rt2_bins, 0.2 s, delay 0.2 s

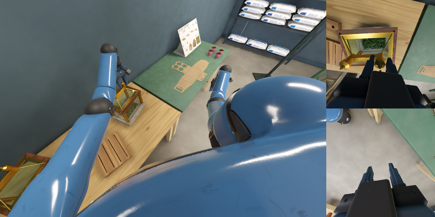R 443 -690 104, 0 0 -100, 98 -20 0, 46. L 690 -41 285, 0 0 -100, 41 -91 0, 36. Base. Camera 92 -32 816, 48 -25 -84, -46 -89 0

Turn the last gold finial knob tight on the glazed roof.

0 128 128 128 128 128 128 129 128 128 128 128 128 209 255 128 128 128
